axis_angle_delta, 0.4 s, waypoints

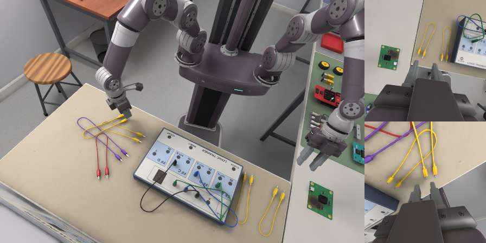R 367 -388 69, -13 12 -98, -70 -72 0, 27. L 485 300 204, 41 -9 -91, -21 -98 0, 35. Base. Camera 844 -139 806, -56 -1 -83, -20 97 12

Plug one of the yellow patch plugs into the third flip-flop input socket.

right position: -0.2 0.2 -0.8; gripper: 1.9
left position: 0.0 0.0 0.0
base: 0.0 0.0 0.0
